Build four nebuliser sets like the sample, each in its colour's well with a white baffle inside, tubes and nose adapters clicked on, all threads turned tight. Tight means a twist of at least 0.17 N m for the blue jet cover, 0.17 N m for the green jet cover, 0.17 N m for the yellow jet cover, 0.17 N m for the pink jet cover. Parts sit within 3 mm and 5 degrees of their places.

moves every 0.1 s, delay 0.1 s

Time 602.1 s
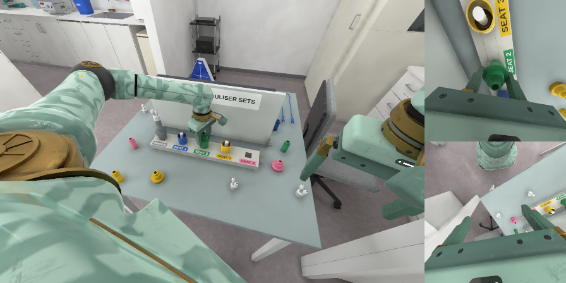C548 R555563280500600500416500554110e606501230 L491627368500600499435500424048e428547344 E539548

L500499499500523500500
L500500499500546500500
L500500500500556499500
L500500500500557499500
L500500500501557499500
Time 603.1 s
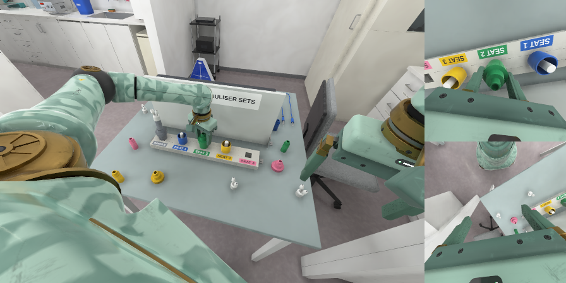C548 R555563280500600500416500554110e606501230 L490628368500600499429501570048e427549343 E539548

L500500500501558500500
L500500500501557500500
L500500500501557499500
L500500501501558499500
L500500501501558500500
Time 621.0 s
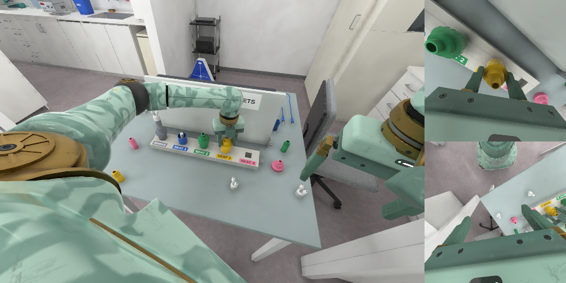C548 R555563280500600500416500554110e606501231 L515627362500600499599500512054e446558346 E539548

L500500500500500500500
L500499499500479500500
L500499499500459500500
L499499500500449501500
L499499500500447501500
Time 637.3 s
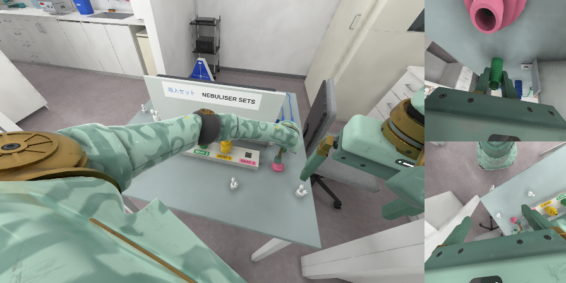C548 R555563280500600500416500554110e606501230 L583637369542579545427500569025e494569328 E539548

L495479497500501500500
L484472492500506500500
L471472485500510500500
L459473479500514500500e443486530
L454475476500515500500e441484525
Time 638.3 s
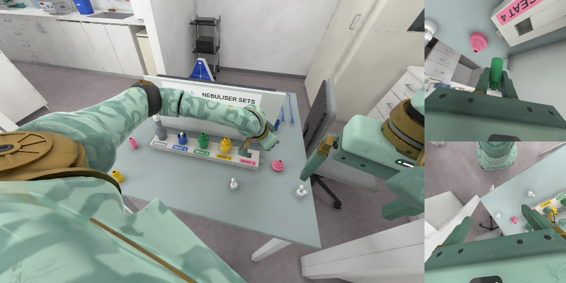C548 R555564280500600500416500554110e606501230 L553615352555578528455500589025e452558346 E539548

L449480481499518500500
L447483493500518500500
L445488505500518500500
L447493517499518501500
L449497526499517500500
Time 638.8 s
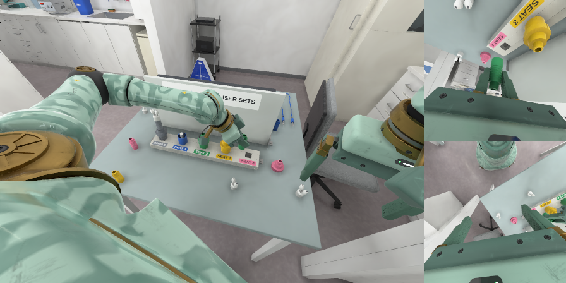C548 R555564280500600500416500554110e606501230 L526605346561579510484499599025e422548342 E539548

L451499531499516500500
L452499532500516500500
L455498530500515499500
L459500527500514499500
L470506519500510500500
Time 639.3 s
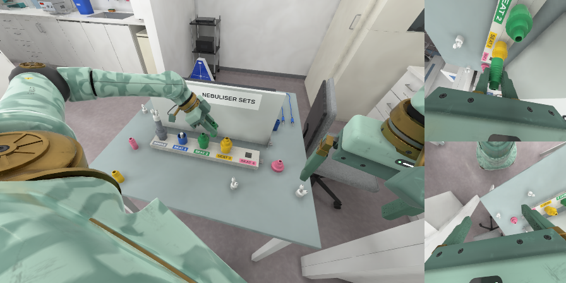C548 R555563280500600500416500554110e606501230 L501604361561579492513500599025e406543333 E539548

L483512511501506500500
L493511504
L498505501500501500500
L500501499
hold
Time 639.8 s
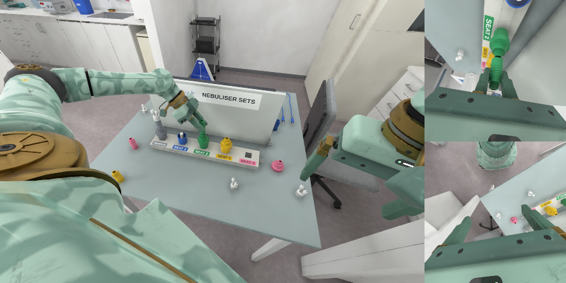C548 R555563280500600500416500554110e606501230 L492608367560579486523500597025e405544332 E539548

hold
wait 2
L501504500
L502508500501500501500
L501509500
L500507500
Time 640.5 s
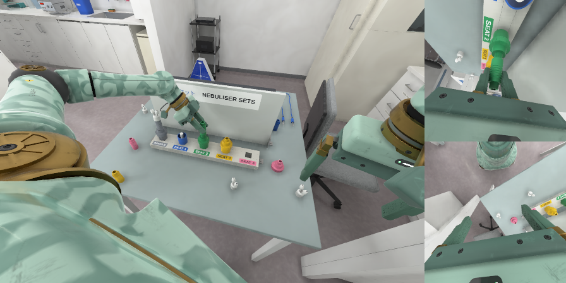C548 R555564280500600500416500554110e606501230 L493610367560579486523500597025e406544333 E539548

L500504500
hold
L500500499
hold
L500500499
L500504500
L501509500
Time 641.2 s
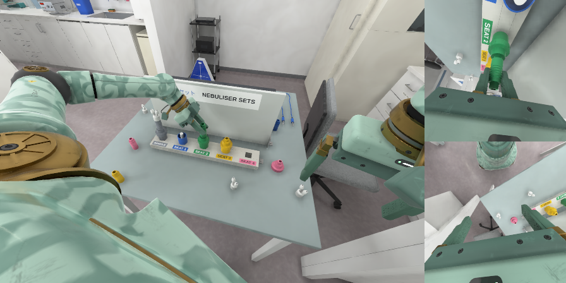C548 R555563280500600500416500554110e606501230 L493612367559579486523500597025e406545333 E539548

L502511499
L502512499
hold
L500512499499500501500
L500505500
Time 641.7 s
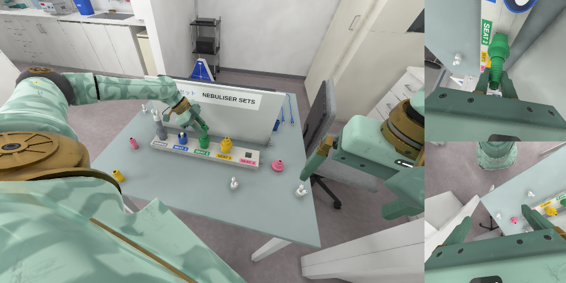C548 R555564281500600500416500554110e606501231 L494614368560579486523499597025e407546334 E539548

L498500500
L499498500
L499497500
hold
hold
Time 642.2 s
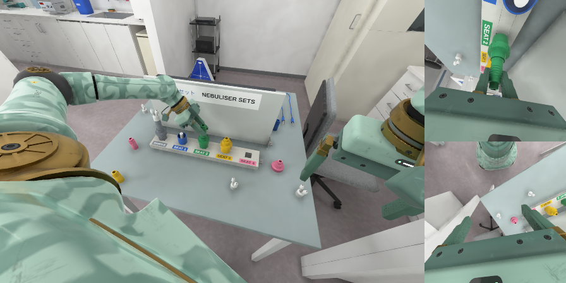C548 R555563280500600500416500554110e606501230 L493614367560579486523500597025e407546333 E539548

hold
L499499500
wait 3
L499501500
L499502500
hold
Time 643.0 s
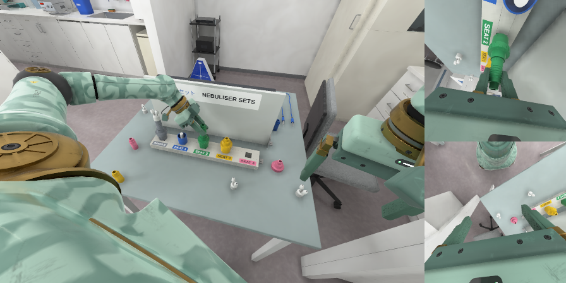C548 R555563280500600500416500554110e606501230 L493613367560579486523500597025e407545333 E539548

L499501500500500501515
hold
hold
hold
hold
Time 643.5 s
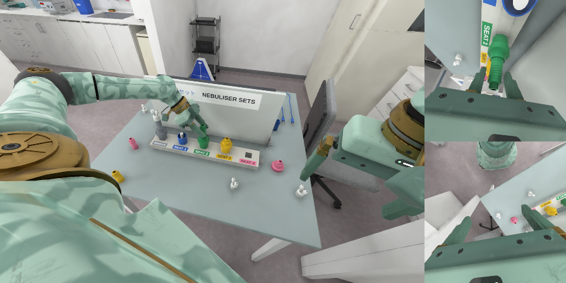C548 R555563280500600500416500554110e606501230 L493614367559579486523501597040e407546333 E539548

hold
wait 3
L500490499
L500479499
L497464498501501500500
L492458495500502501500
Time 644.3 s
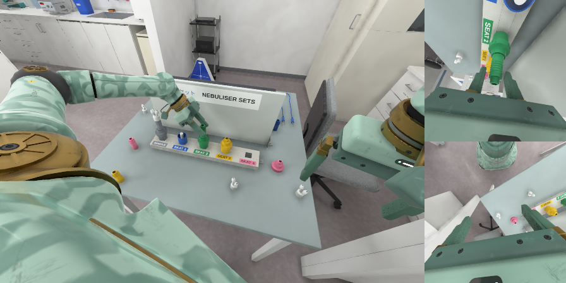C548 R555563280500600500416500554110e606501230 L493610367559579486523500597040e406544333 E539548

L480467489501504502500
L468485483501506504500
L457501479501508506500
L451511477502509507503
Re500500500 L449516475502509507500e476492473
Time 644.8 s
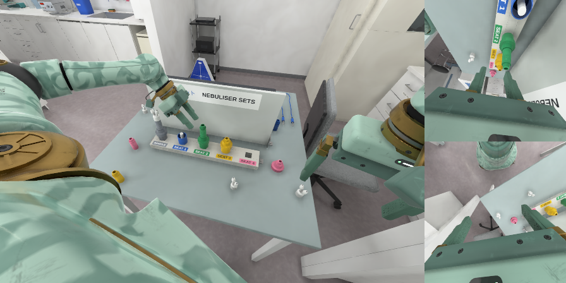C548 R555564280500600500416500554110e606501230 L481598361554583483530500595040e397539325 E539548

L449517475502509507500
L450516475502509506500
L449517475502510507500
L449516476503510507500
L449516476503509506500e485492470
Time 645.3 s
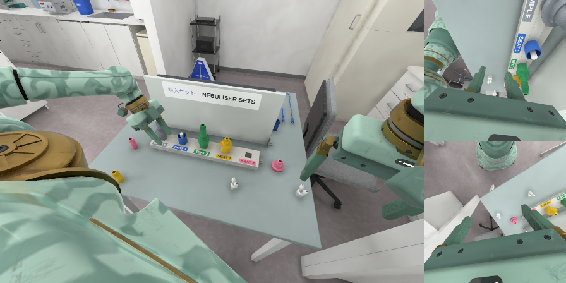C548 R555563280500600500416500554110e606501230 L455606349541589479545500589043e385534310 E539548

L450516476503509506500e486493469
L450516476504509506503e488493469
L450516476504509507500e489492468
L450515477504509506500e491493469
L452514478504509506500e493495471
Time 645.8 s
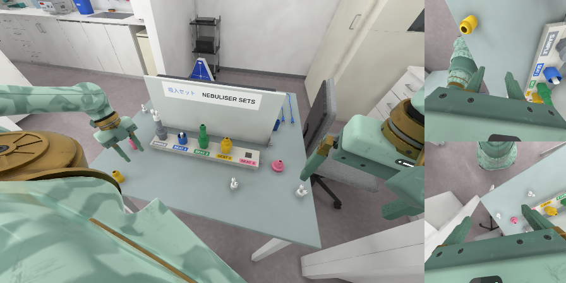C548 R555563280500600500416500554110e606501230 L429615336528594480559499580046e378529294 E539548

L457514480503508505500e495497475
L470517486502505504500e497501485
L483519493502503502500
L493513498
L498506499
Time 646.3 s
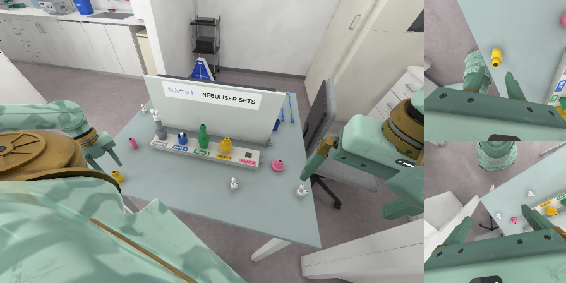C548 R555563280500600500416500554110e606501230 L410623328519597482568500573046e376529284 E539548

hold
hold
hold
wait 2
L501506501
L502513501499500501493
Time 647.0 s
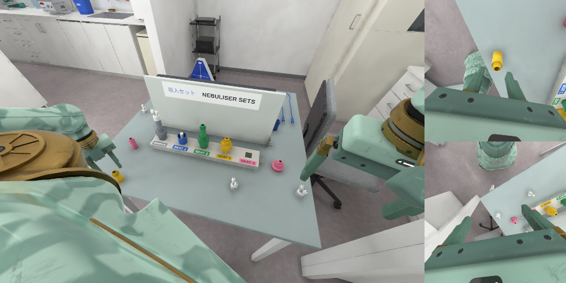C548 R555563280500600500416500554110e606501230 L410625328519597483569499573046e376529284 E539548

L501522501
L500527501
L500524500
L500515499e501508506
L500506500
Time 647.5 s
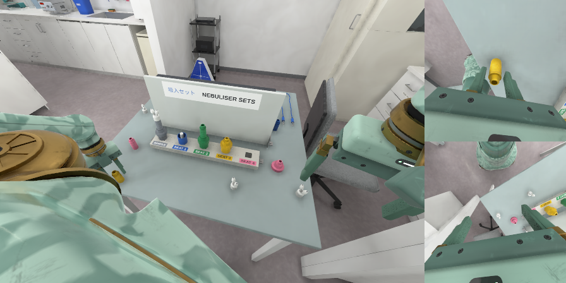C548 R555563280500600500416500554110e606501230 L410635328518597481569501573039e377533291 E539548

hold
hold
L500500500500500500477
hold
hold
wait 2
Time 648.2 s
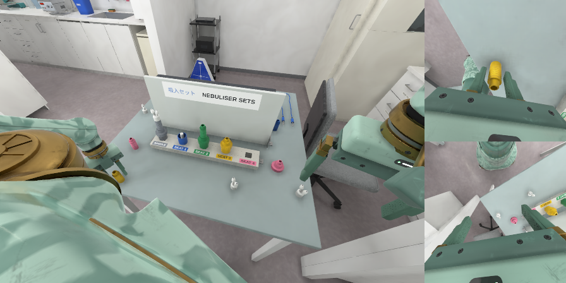C548 R555564280500600500416500554110e606501231 L410637329518597482569501573039e377535291 E539548

hold
hold
hold
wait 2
L501490499
L504481500
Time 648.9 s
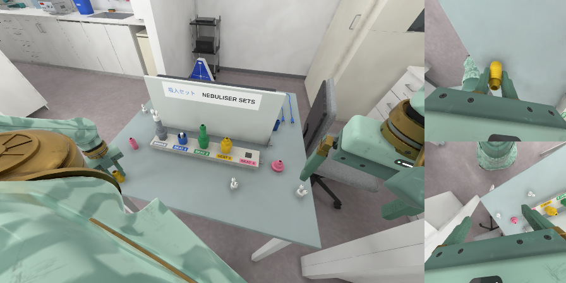C548 R555564280500600500416500554110e606501231 L410637329518597482569501573025e377535291 E539548

L516477504
L531479509
L543483513
L549486515e508506526
L552487516
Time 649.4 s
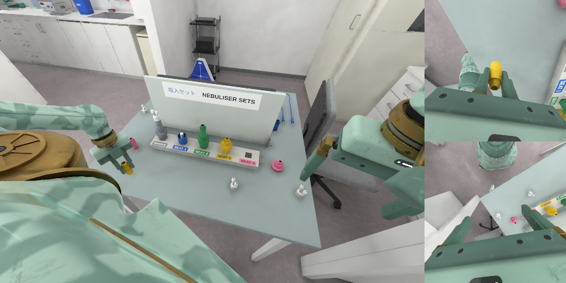C548 R555564280500600500416500554110e606501231 L424627333518597482569501573025e378532294 E539548

L552487516501500499500
L552487515
L552487516
L552487516
L552487516
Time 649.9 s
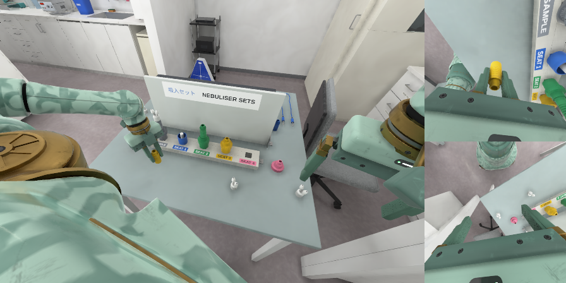C548 R555564280500600500416500554110e606501231 L451621341518597482569500573025e386536312 E539548

L552487515
L552486515
L552486515
L552487515
L552487516e539502529
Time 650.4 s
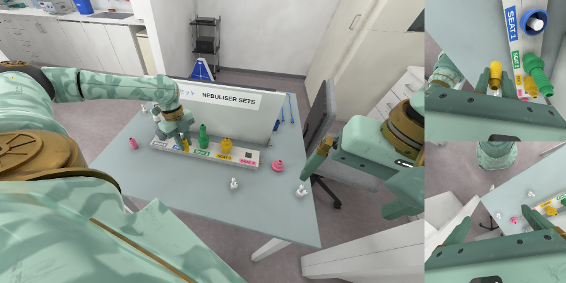C548 R555564280500600500416500554110e606501230 L478614349518597482569501573025e402541330 E539548

L552487515
L551486515
L550486515
L547487514
L542491512
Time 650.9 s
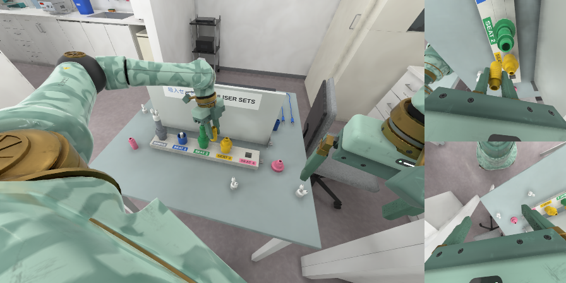C548 R555563280500600500416500554110e606501230 L504607357518597482569501572025e425541343 E539548

L530499508
L517507505
L506508502
L501505501
L500501500500500499500
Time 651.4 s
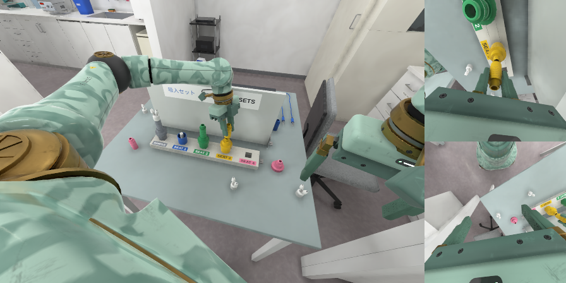C548 R555563280500600500416500554110e606501230 L515608360518597482569500573025e438543347 E539548

L500500499
hold
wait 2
L498504501
L497509501500500501500
L498511501
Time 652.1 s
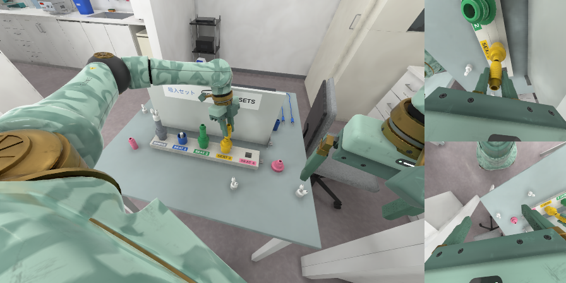C548 R555563280500600500416500554110e606501230 L515609361519597482569500573025e438543347 E539548

L499509500
L500505500
hold
hold
hold
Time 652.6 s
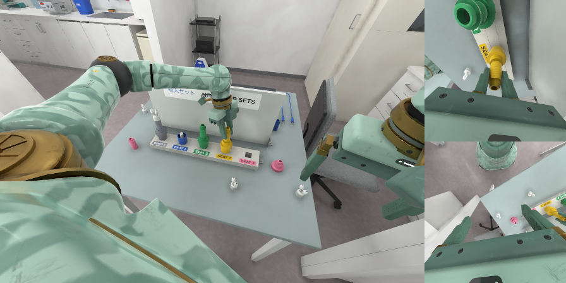C548 R555563280500600500416500554110e606501230 L515613361518597482569500573025e438545347 E539548

L500505499
L500510499
L500513499
L500513499
L500514499
hold
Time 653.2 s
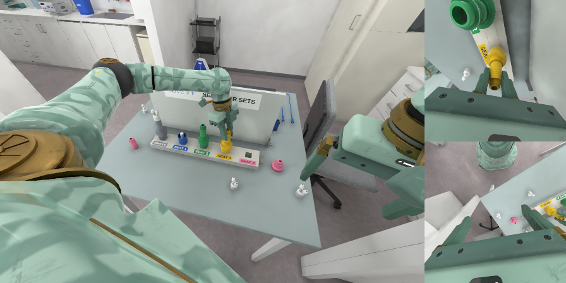C548 R555563281500600500416500554110e606501231 L515615361519597483569500573025e439546347 E539548

L500510499
L499507499
L499502499
L499498499
L499497500
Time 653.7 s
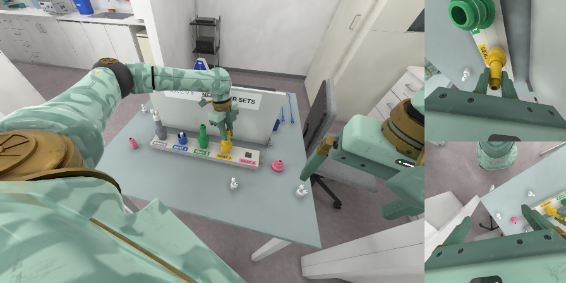C548 R555563280500600500416500554110e606501231 L515615361518597482569500573025e439546347 E539548

L499496500
hold
hold
hold
hold
hold
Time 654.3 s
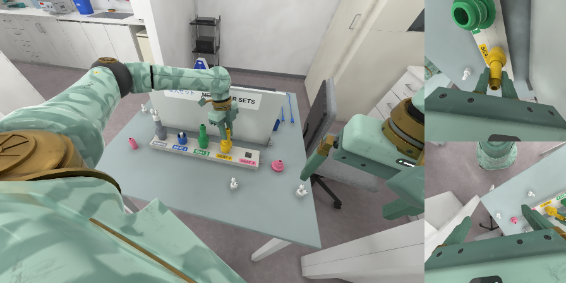C548 R555563280500600500416500554110e606501230 L515614361519597482569500573025e438546347 E539548

L500500500
L500502500
hold
L500501499500500500515
hold
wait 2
